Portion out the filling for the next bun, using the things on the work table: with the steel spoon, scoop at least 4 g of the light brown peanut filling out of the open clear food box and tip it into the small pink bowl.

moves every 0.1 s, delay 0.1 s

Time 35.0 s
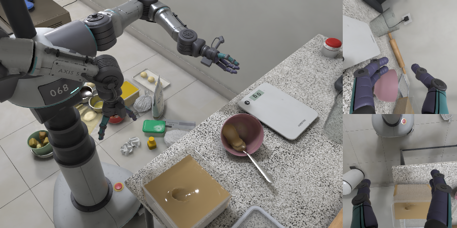C549 R466649368500600500572500569083t500450596i508549597m492549597e417583353 L547646425584514448485413453033t500523596i508478597m492478597e475630490

hold
hold
hold
hold
hold
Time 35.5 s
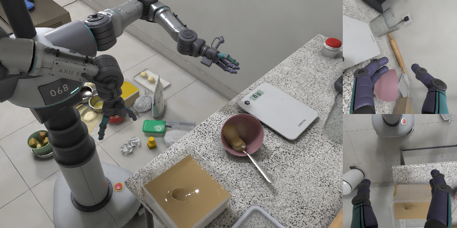C549 R466649368500600500572500569083t500450596i508549597m492549597e417583353 L547646425584514448485413453033t500523596i508478597m492478597e475630490

hold
hold
hold
hold
hold
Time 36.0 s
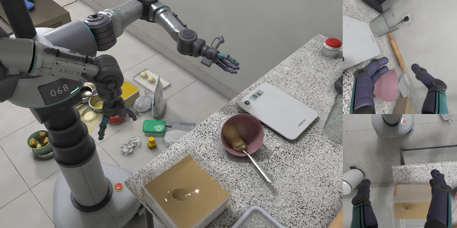C549 R466649368500600500572500569083t500450596i508549597m492549597e417583353 L547646425584514448485413453033t500523596i508478597m492478597e475630490

hold
hold
hold
hold
hold
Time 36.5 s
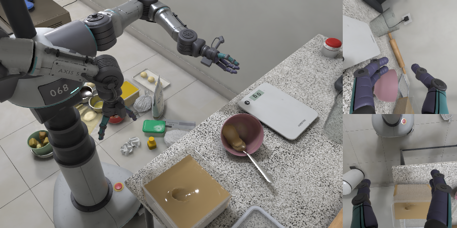C549 R466649368500600500572500569083t500450596i508549597m492549597e417583353 L547646425584514448485413453033t500523596i508478597m492478597e475630490

hold
hold
hold
hold
hold
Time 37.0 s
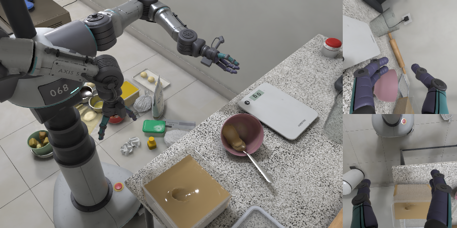C549 R466649368500600500572500569083t500450596i508549597m492549597e417583353 L547646425584514448485413453033t500523596i508478597m492478597e475630490

hold
hold
hold
hold
hold
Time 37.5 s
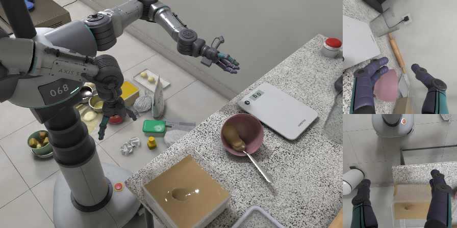C549 R466649368500600500572500569083t500450596i508549597m492549597e417583353 L547646425584514448485413453033t500523596i508478597m492478597e475630490

hold
hold
L500499498505502500500t500498500i500502500m500502500
L500499495510504501500t500496499i500503499m500504499
L500499491513505502500t500487497i500510498m500510498
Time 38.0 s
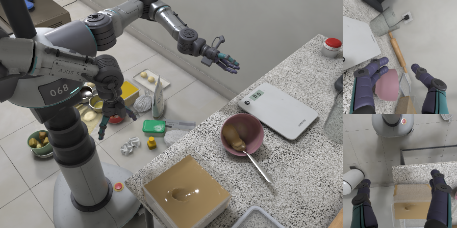C549 R466649368500600500572500569083t500450596i508549597m492549597e417583353 L547646424582518446484417447031t500521596i508479597m492479597e476627489

L500499489516506501500t500499500i500501500m500501500
L501499489517507501500
L501499489518507502500
L500499488518507502500
L500499487518507501500
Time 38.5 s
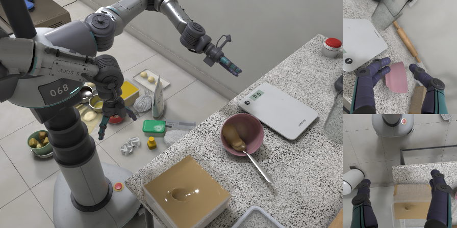C549 R466649368500600500572500569083t500450596i508549597m492549597e417583353 L547646418575539446479436426028t500520596i508481597m492481597e482618485

L500498488518507501500
L500498488517507502500
L500499488517507502500
L500499488518508501500e514515489
L500499488518508501500e515519486
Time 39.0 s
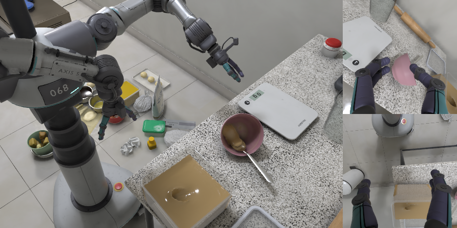C549 R466649368500600500572500569083t500450596i508549597m492549597e417583353 L547646412566558452469463412028t500520596i508481597m492481597e489620479

L500499487518508502500
L500499488518507502500
Re500499500 L500499488518507501500e516510478
L500499488518507501500e515506476
L500498488518507501500e515504475
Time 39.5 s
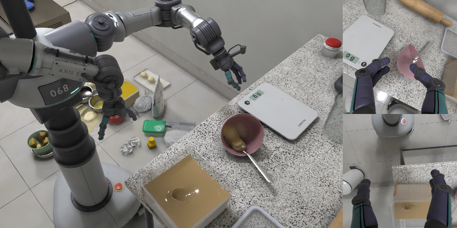C549 R466649368500600500572500569083t500450596i508549597m492549597e417583353 L547646406559573464459489410028t500520596i508481597m492481597e496626470

L500499488518507501500
L500499487518507501500
L500500487518507502500
L500499488517507502500
L500499488517507501500
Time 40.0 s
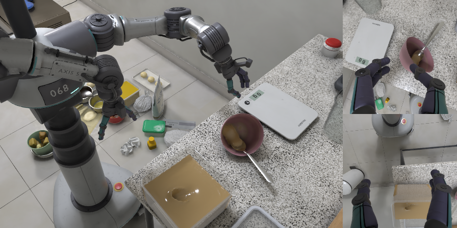C549 R466649368500600500572500569083t500450596i508549597m492549597e417583353 L547646399551585486445520419028t500520596i508481597m492481597e504628453

L500499488517507501500
L501500487517507502500
L502502488517506501500
L504507490514505501500
L506512492510504501500
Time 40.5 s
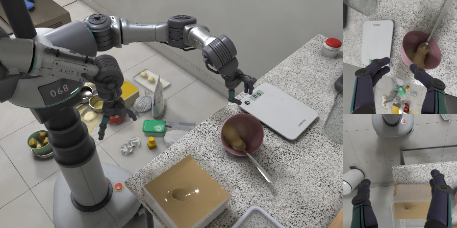C549 R466649368500600500572500569083t500450596i508549597m492549597e417583353 L548646393549587505436540434028t500520596i508481597m492481597e506626441

L510518495505502500500
L512521497502501500500
L509517498
L506510499
L503505500
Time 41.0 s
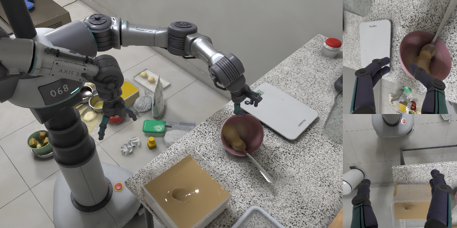C549 R466649368500600500572500569083t500450596i508549597m492549597e417583353 L554656391548587510434544439028t500520596i508481597m492481597e506628434

hold
hold
hold
L503505500499500500500t500499500i500501500m500501500
L506511501t500495499i500504499m500504499
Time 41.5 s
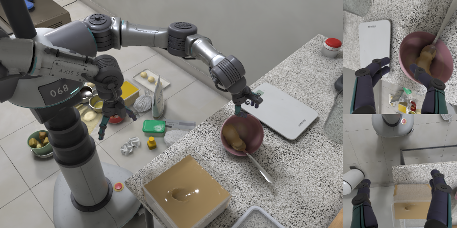C549 R466649368500600500572500569083t500450596i508549597m492549597e417583353 L554656391548587510434543439028t500520596i508481597m492481597e506628434

L508515502499500500500t500499500i500501500m500501500
L509516502t500497500i500504500m500504500e499510498
L509516501499500499500t500498500i500502500m500502500
L508514501t500493499i500505499m500506499
L505509501t500499500i500502500m500502500
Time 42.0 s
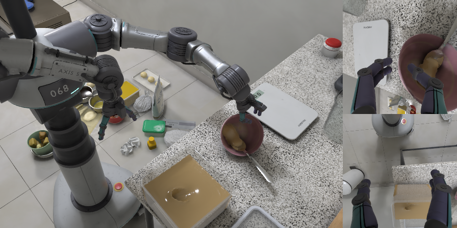C549 R466649368500600500572500569083t500450596i508549597m492549597e417583353 L559665392549587508434543438019t500515595i508485596m492485596e506633433

L503505501i500501500
Lt500496499i500504499m500503499
L500501500t500501501i500499501m500499501
L500500500t500497499i500502499m500503499
Lt500501501i500499501m500499501
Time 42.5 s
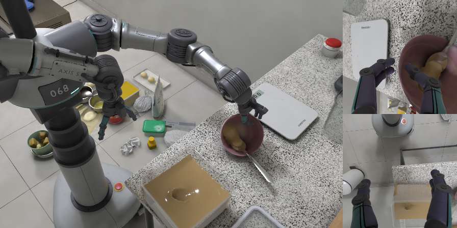C549 R466649368500600500572500569083t500450596i508549597m492549597e417583353 L560667392549587508434543438015t500513595i508487596m492487596e506633433

Lt500497500i500503500m500504500
Lt500497501i500503501
Li500504500m500504500
Lt500496500i500504500m500505500
Lt500495500i500505500
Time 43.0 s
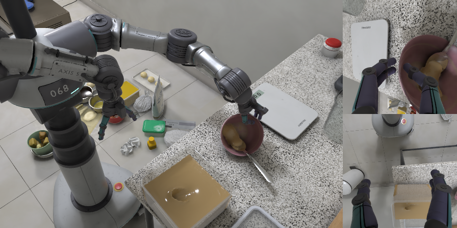C549 R466649368500600500572500569083t500450596i508549597m492549597e417583353 L560667392549587508434543438009t500510596i508490597m492490597e506633433

Li500505500m500505500
Lt500496500i500505500m500505500
Lt500495500i500505500m500505500
Lt500498499i500501499m500502499
Lt500493496i500505497m500505497
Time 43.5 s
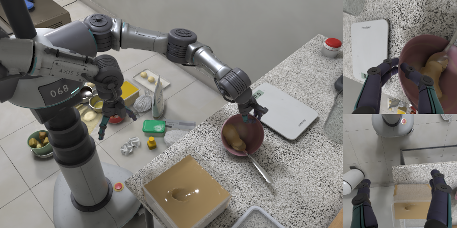C549 R466649368500600500572500569083t500450596i508549597m492549597e417583353 L560667392549587508434543438000t500506597i508495597m492494598e506633433

Lt500489493i500508495m500509495
Lt500488493i500509496
Lm500510495
L499500501498500500500
L499500502496500500500
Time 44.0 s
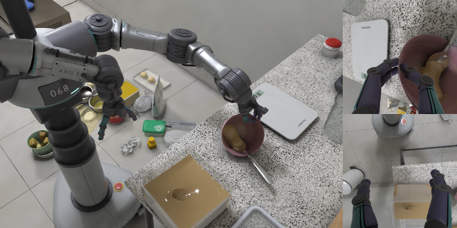C549 R466649368500600500572500569083t500450596i508549597m492549597e417583353 L560667392549587507434542438000t500505595i508495596m492495596e506633434

L499500504495500501500m500509496
L499500504495500501500
L499501505495499500500
L498501505494499500500
L498502505493498500500
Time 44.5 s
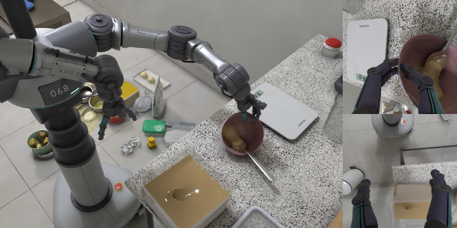C549 R466649368500600500572500569083t500450596i508549597m492549597e417583353 L559667394549587500435536434000t500505595i508495596m492495596e506634438

L498502505493497500500
L498502506493497500500
L498503507493496500500
L497503507492494500500
L496503507492492500500
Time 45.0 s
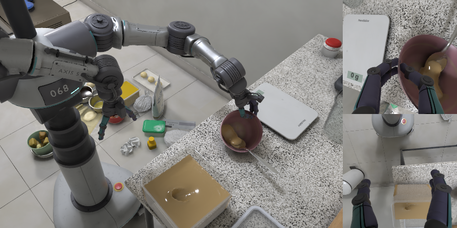C549 R466649368500600500572500569083t500450596i508549597m492549597e417583353 L558668397549586491440526424000t500505595i508495596m492495596e505635447

L496503508492490499500
L495503509491489499500
L494503509491488498500
L494503509491487498500
L493504509491486498500
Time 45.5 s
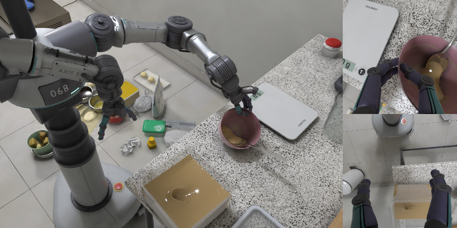C549 R466649368500600500572500569083t500450596i508549597m492549597e417583353 L556670402554583488456515411000t500505595i508495596m492495596e503635453

L491504509492485497500
L490504508492485496500
L490504507492485496500
L489504507492484496500
L489504506492484495500
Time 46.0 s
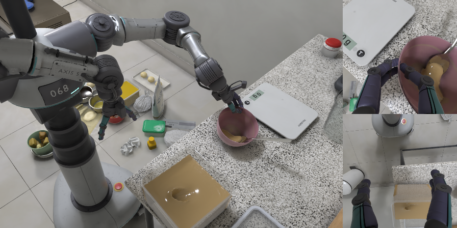C549 R466649368500600500572500569083t500450596i508549597m492549597e417583353 L551672406562578491484502401000t500505595i508495596m492495597e501635460

L488505505493485495500
L488505504494486495500
L489505503494487494500
L489504502494488494500t500490495i500509496m500510495
L490504502495489496500e499509497
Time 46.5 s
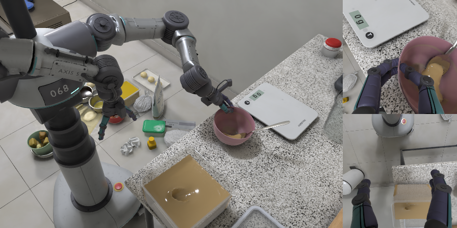C549 R466649368500600500572500569083t500450596i508549597m492549597e417583353 L544675408572570501512489401000t500505595i508496596m492495597e500636461

L491503501497490497500
L493502500498491498500
L495500499499492499500
L496500499500494500500
L496500499501496500500
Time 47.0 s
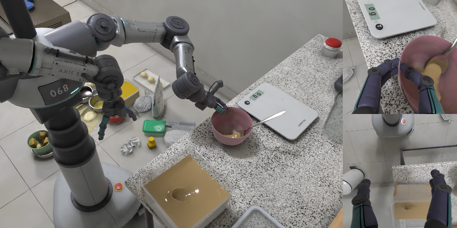C549 R466649368500600500572500569083t500450596i508549597m492549597e417583353 L541676408573567510527485405000t500505595i508496596m492495597e501640459

L497500499500497500500
L497500500500498500500
L498500500
L499500500500499500500
L499500500
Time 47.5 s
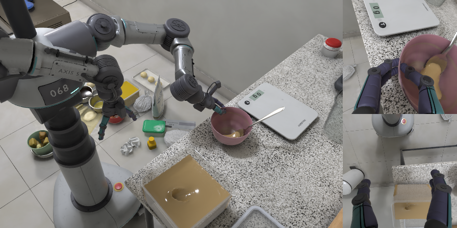C549 R466649368500600500572500569083t500450596i508549597m492549597e417583353 L539676408573567513530485406000t500505595i508496596m492495596e501641457

hold
hold
hold
hold
hold
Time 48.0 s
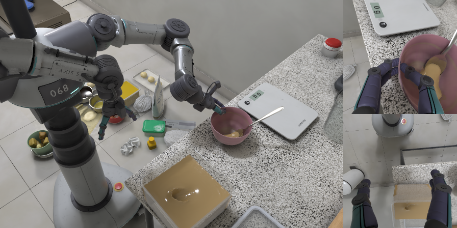C549 R466649368500600500572500569083t500450596i508549597m492549597e417583353 L539676408573567513531485406000t500505595i508496596m492495596e501641457

hold
hold
hold
hold
L498500500500497500500
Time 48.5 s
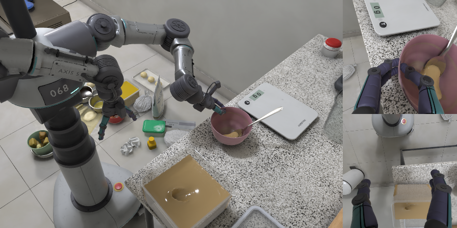C549 R466649368500600500572500569083t500450596i508549597m492549597e417583353 L539676408573567513531485406000t500505595i508496596m492495596e501641457

L495500499500493500500
L494500498500490500500
L493500499500488500500
L492500499500488500500
L493500499500489500500
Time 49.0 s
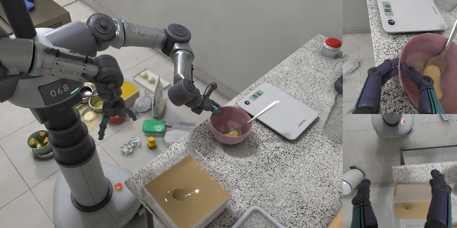C549 R466649368500600500572500569083t500450596i508549597m492549597e417583353 L536676408570567525545485412000t500505596i508496596m492495596e502643453

L495500499500491500500
L496500499500494500500t500492496i500506497m500507497
Lt500497499i500502499m500502499
Lt500501500i500499500m500499500
hold
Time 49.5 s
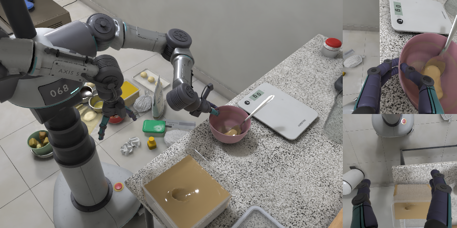C549 R466649368500600500572500569083t500450596i508549597m492549597e417583353 L534676408566567533555485418000t500506596i508495596m492495596e502644449

Lt500501500i500499500m500499500
Li500499500m500499500
Lt500503500i500497500m500497500
Lt500507500i500493500m500493500
Lt500511500i500490500m500490500
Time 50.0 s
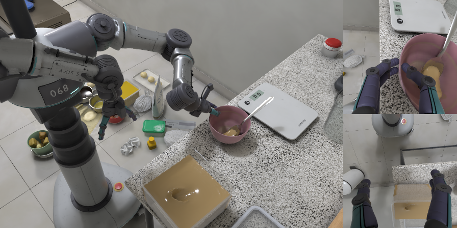C549 R466649368500600500572500569083t500450596i508549597m492549597e417583353 L534676408566567533555485418006t500510596i508492597m492492597e502644449

Lt500508500i500491500m500491500
Lt500505500
hold
hold
Li500499500
